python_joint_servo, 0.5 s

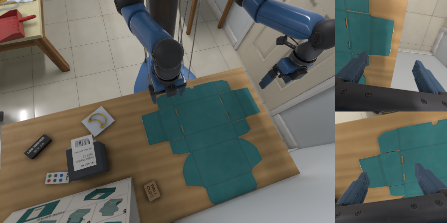R joints -8 5 106 2 -109 7, 459 -155 147, 2 4 -100, -2 100 4, 94. L joints 6 14 97 -2 -108 -8, 523 266 165, 5 3 -100, 4 100 3, 94. Torso joints 785. Base. Camera 712 -264 699, -32 15 -93, 29 95 6
right.servo_j([-0.137, 0.085, 1.850, 0.042, -1.910, 0.128])
right.gripper.move(0.094)
left.servo_j([0.099, 0.245, 1.700, -0.029, -1.888, -0.147])
left.gripper.move(0.094)
torso.move(0.785)
base.move(0.000, 0.000, 0.000)

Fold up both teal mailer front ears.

right.servo_j([-0.082, -0.018, 1.733, 0.008, -1.712, 0.073])
right.gripper.move(0.038)
left.servo_j([0.044, 0.054, 1.734, -0.009, -1.766, -0.054])
left.gripper.move(0.054)
